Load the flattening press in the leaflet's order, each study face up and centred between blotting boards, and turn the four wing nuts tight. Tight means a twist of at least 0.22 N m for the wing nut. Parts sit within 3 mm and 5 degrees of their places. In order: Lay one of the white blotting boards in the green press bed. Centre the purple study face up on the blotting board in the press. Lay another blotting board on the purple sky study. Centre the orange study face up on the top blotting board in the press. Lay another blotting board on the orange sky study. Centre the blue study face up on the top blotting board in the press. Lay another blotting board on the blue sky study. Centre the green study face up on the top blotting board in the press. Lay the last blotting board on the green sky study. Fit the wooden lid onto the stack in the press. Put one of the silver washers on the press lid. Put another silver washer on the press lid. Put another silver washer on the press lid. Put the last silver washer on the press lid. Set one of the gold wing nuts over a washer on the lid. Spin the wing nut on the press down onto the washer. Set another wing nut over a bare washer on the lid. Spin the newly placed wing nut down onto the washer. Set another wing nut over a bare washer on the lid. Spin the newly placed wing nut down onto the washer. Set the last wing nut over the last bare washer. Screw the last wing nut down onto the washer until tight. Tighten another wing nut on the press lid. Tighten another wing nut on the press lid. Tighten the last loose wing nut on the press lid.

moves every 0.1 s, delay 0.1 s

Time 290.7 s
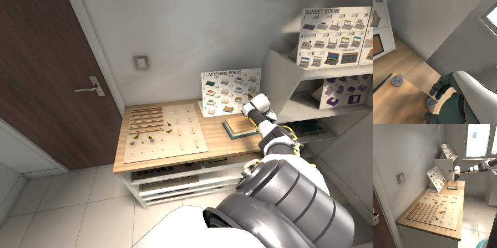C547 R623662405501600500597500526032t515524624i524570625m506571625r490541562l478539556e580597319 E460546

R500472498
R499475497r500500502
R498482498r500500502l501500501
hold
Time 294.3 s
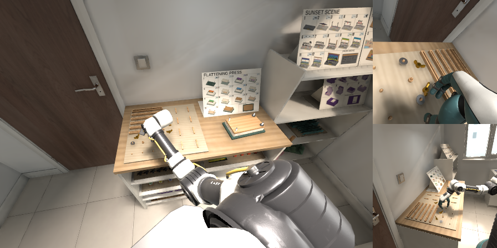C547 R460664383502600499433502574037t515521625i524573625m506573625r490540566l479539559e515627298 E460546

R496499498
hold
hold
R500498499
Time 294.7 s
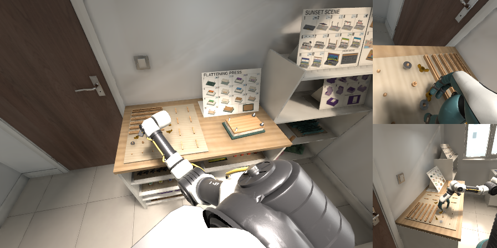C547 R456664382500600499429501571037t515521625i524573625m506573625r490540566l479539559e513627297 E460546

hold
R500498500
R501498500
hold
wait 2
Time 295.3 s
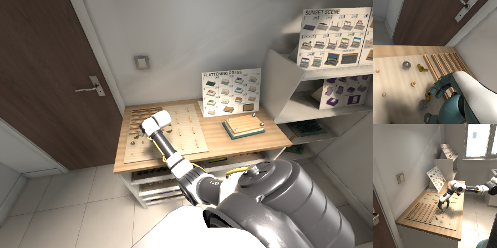C547 R457664382500600499429501571037t515521625i524573625m506573625r490540566l479539559e513627298 E460546

R498504498
R496509497501500500500
R496514497
R497516497
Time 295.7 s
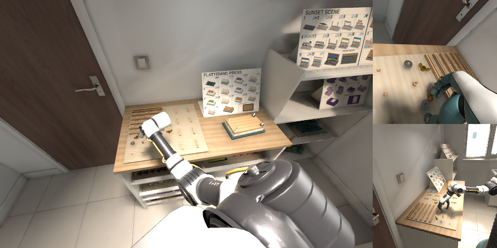C547 R456667382500600500429500571037t515521625i524573625m506573625r490540566l479539559e513627297 E460546

R498514497
R499509498
R500508497
R501507497t500507500i500495500m501502502
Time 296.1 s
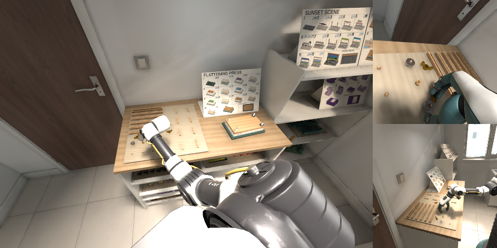C547 R455671382499600501429499571036t515521625i524573625m506571624r490540566l479539559e512627297 E460546

Rm500502502
Rt500507500i500495500
Rt500506500i500495500
Rt500501500i500495500
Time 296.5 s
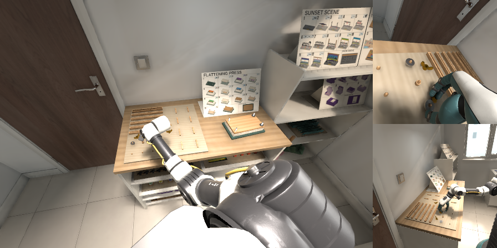C547 R455671383499600502429498571027t515527625i524568625m506571624r490540566l479539559e512627297 E460546

Ri500494500
Rt500500499i500494500
Ri500494500m501502502
Ri500494500
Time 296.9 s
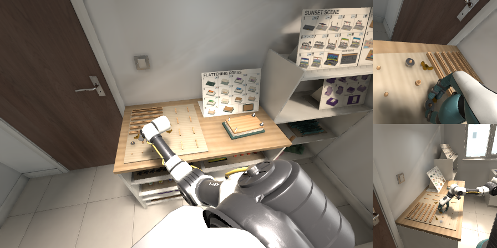C547 R455671383499600502429498571023t515528625i524560626m506571624r490540566l479539559e512627297 E460546

Ri500494500
Rt501504499i499498499m500501501
Rt501508498i499497498m500499501r500500498l500500499
Rr500500497l500500498
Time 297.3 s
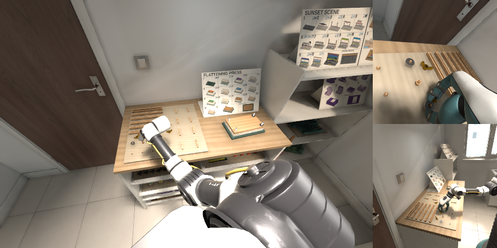C547 R455671383499600502429498571021t515528624i524557626m506571624r490540566l479539559e512627297 E460546

Rl500500497
Rt500505499r500501498
Rt500504499i499498499m500499500r500501498l500501498
Rt501505499i499497499m500498500r500501498l500501498
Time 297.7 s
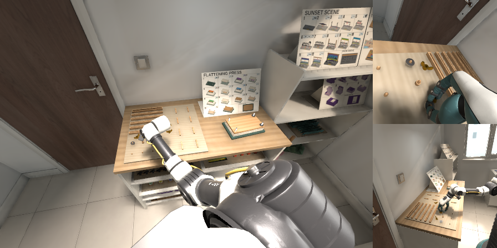C547 R455671383499600502429498571015t515533623i524555625m506571624r490541563l479540556e512627297 E460546

R501506496t501506499r500500497
R501502496
R502498497t501508498i499496499m500496500r500501498l500500498
R508489499499503499500t501508497m500495499r500501498l500501498
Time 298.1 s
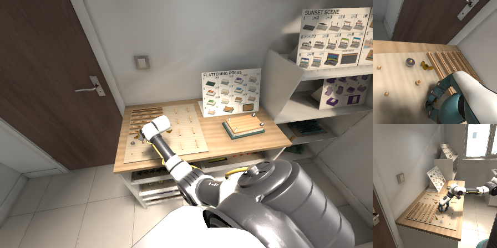C547 R455671382500600501429499571014t515535623i523555625m506572624r490541560l478540554e512627297 E460546

R517480503500506499500t501509497i499495498m500494499
R532476507501512498500t501509497i499492497m500494499r499501498l500501499
R546477511502517498500l500500499
R555481513503520499500t499493504i501500502m500500502r500498508l501498507
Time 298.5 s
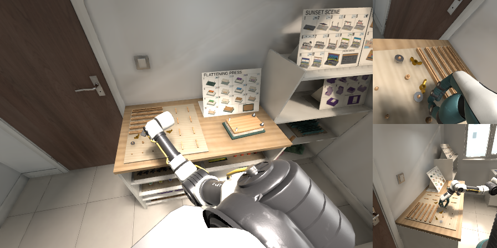C547 R462665384501600501436500577002t516542621i522552624m506566623r490542558l478542552e517628296 E460546

R561484515505522499500t499494504m500499503
R561487515506523500500t499497503i501498501m500498502r500499507
R561488515506523500500t500503501i500498500m500495500
R539492509504514500500t500505500m500494500
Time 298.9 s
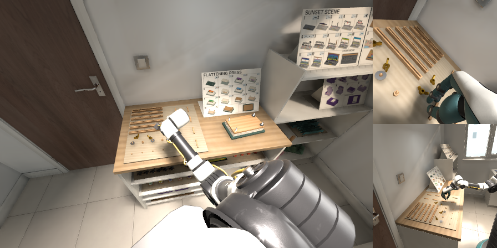C547 R489658391503600508466494594005t515537625i524551626m506563626r490540566l479539559e532631297 E460546

Rt500505500m500494500
Rm500494500
Rm500494500
Rm500494499
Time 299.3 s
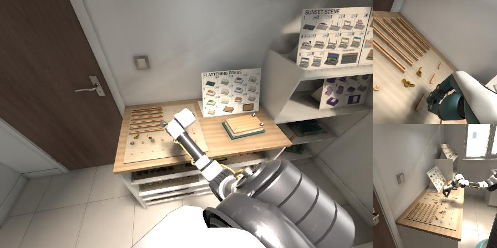C547 R496657392504599510474492596000t515541625i524551626m506556626r490540566l479540559e540630297 E460546

Rt501508497i499496498m500497498r500500499
Rt501512496i499495498m500497498r500500497l500500498
R500498499t500505498i500498499m500500499
R498498499
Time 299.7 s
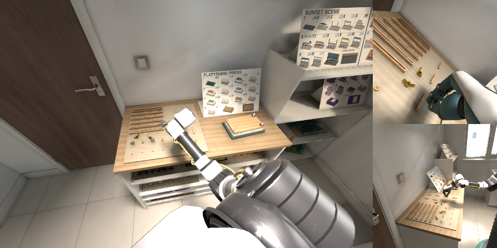C547 R496657393504599509474492596000t515544624i524551626m507552625r490540564l479540558e540630297 E460546

R491498497500497500500t500498500i500503500m500505500
R481498494499492500500t500486501i501513501m500512501r500500502l501500501
R467499491498486499500t500480500i500519500m500514500l500500502
R454501490497481499500t500481500i500514500m500515500r500500502
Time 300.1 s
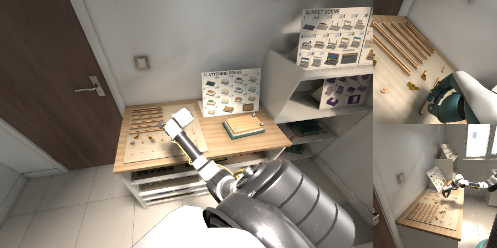C547 R491657391503600509467493594009t515536625i525559626m507561625r490540564l479539558e537630297 E460546

R443502489497476500500i499510499
R439503488497473500500r500500501
R438503487497472500500
R438503487497472500500
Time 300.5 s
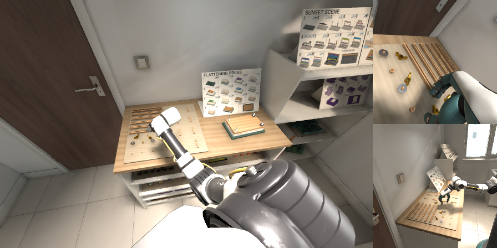C547 R468659387502600505437497577036t515521625i524572625m507573625r490540566l478540559e523629298 E460546

R439503487497473500500
R439504487497473500500
R442506486497474501500
R448507487498477501500
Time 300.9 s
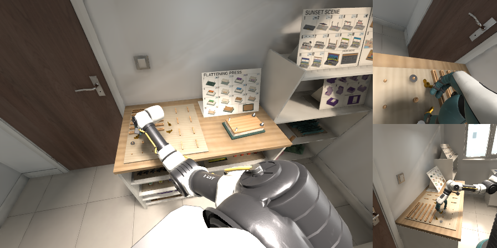C547 R446661383501600501414501552037t515520625i524572625m507573625r490540566l478540559e506621303 E460546

R462506489500483501500
R475504492501489501500
R489502495500495501500
R497499498500498501500
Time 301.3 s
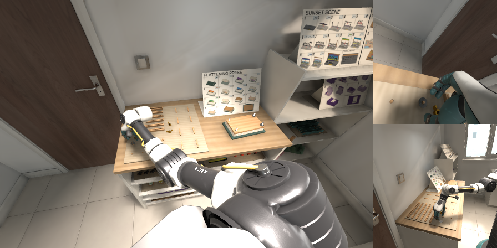C547 R428664378500600500404500527037t515520625i524572625m507573625r490540566l478540559e495612307 E460546

hold
hold
hold
hold
R498503497
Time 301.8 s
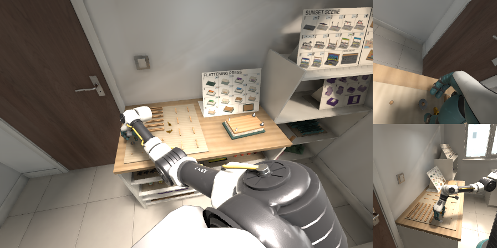C547 R428664378500600500403500526037t515520625i524572625m507573625r490540566l478540559e494611308 E460546

R497509495
R496514494500501500500
R497516495
R499513497
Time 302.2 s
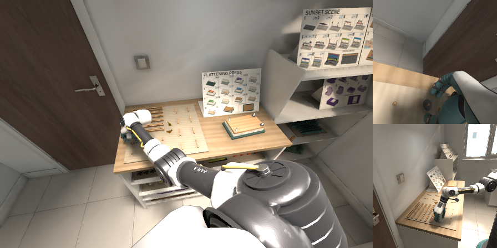C547 R427669377500600500404500527037t515520625i524572625m507573625r490540566l478540559e494611307 E460546

R500508498501500500500
R500503499
hold
hold
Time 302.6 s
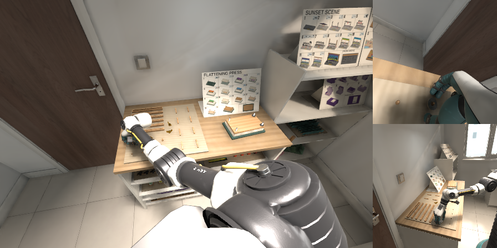C547 R427673377500600500404500527037t515520625i524572625m507573625r490540566l478540559e493611307 E460546

Rt500506500i500496500m500495500
hold
Rt500506500i500496500m500495500
Rt500505500i500496500m500495500
Rt500505500i500496500m500495500
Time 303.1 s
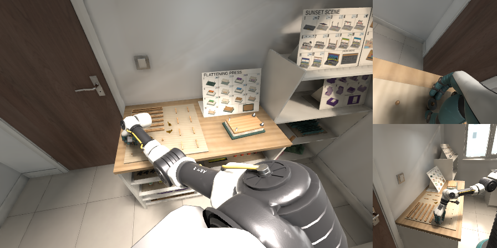C547 R427673377500600500404500527027t515526625i524569625m507568625r490540566l478540559e493611307 E460546

Rt500505500i500496500m500495500
Rt500505500i500496500m500495500
Rt500499499i500496500m500498500
Rt500503499i499500500
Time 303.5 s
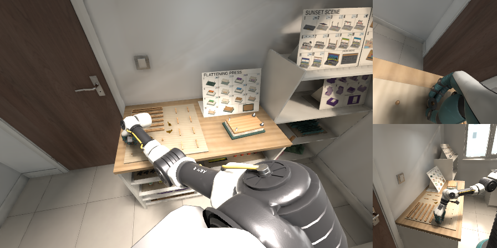C547 R427673377500600500404500527018t515530625i524564625m507563626r490540566l478540559e493611307 E460546

Rt501510497i499498499m500497498r500500499l501500499
Rt502517495i499495498m499494497r500500497l501500497
Rt502519494i499492497m499492496
Rr500500497l501500497
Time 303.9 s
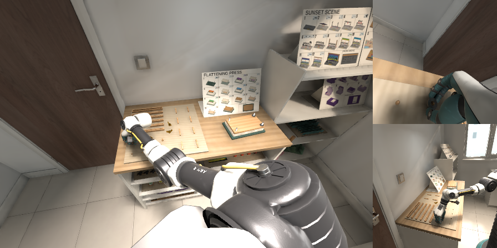C547 R427673377500600500404500527016t515531624i523563625m506562625r490540565l479540558e493611307 E460546

Rt501515496i499494499m500494498r500500497
Rt500512497i499496499m500495499l500500498
Ri499495499r500500497l500500498
Rt501514496i499494498m500494498l500500498
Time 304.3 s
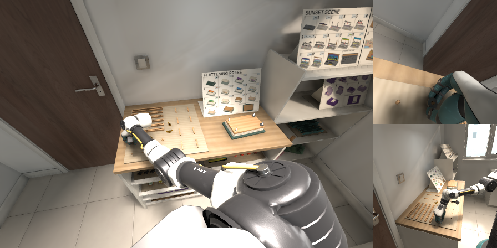C547 R427673377500600500404500527015t515532624i524563625m506562625r490540561l479540555e493611307 E460546

Rt501512497i499495499m500495498r500501497l500501498
R500494499l500501498
R501489499r500501498
R507482500500504499500
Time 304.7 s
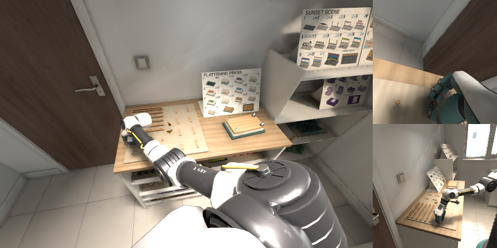C547 R427672377500600500404500527016t515532625i523563625m506561625r490541558l479541552e493611307 E460546

R518478502499508498500t500512496r500501499l500501499
R534478504498515497500
R549480507498522496500t500514496i499494498m500494498r499501499
R559483507499527496500t501515495i499493497m500493497r499502499
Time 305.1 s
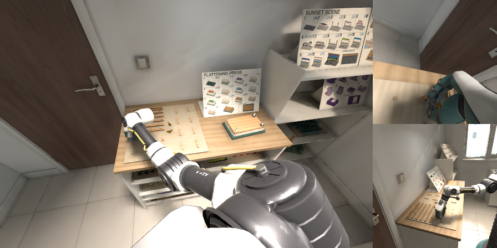C547 R434665378502600499407502537015t515532624i523563626m506562625r490541557l478542551e498616304 E460546

R563486506501530496500t501516494i499492497m500492496
R565488505503531497500
R565489504504532498500t501516495
R566490504505532499500m500492497
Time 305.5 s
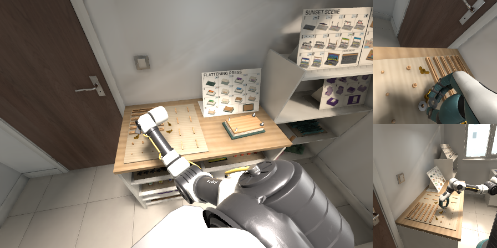C547 R459659381506600499430505571015t515533624i524563625m506562625r490543556l478542551e512626298 E460546

R566492504507531499500
R566492504507530499500
R567492505507531499500
R566492505507530499500
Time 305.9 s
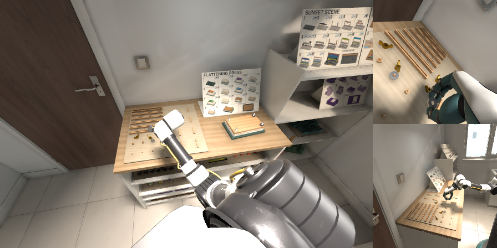C547 R483656383506600504463499593015t515533624i524563625m506562625r490543556l478542551e530632292 E460546

R565492505506530499500
R566491505505531499500
R566491506505532498500
R566492506504534498500
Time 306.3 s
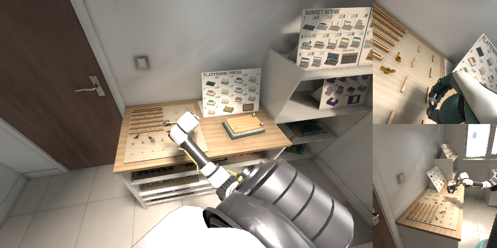C547 R513652385510599510510489599015t514533624i524563625m506562625r490543556l478542551e548631292 E460546

R566492506504535498500
R565494506504535497500
R566497506505536496500
R566500506506536496500
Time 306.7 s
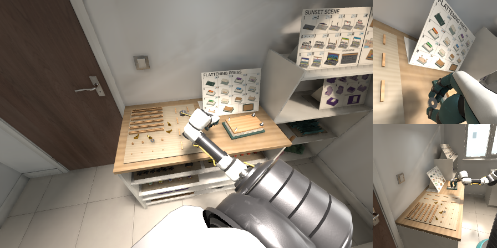C547 R540650388516598509554483582015t514533624i524563625m506562625r490543556l478542551e563625298 E460546

R566502506506535496500
R564505505506532496500
R559506504507529496500
R544506501505521497500
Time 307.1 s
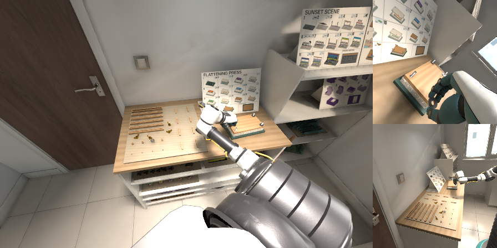C547 R567651390525597508585474546015t514533624i524563625m506562625r490543556l478542551e572618304 E460546

R529503500504514498500
R514501499502507498500
Rt500510497i499494498m500494498
hold
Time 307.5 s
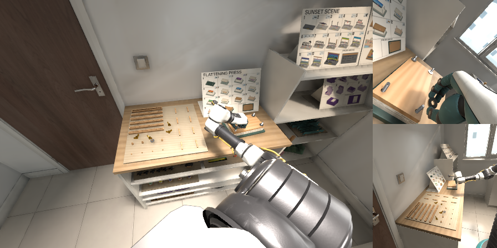C547 R581653391530595508592469524015t514533624i524563625m506562625r490543556l478542551e574615306 E460546

R499498500500500500500
R499499500t501511497
R497502503
R494505505
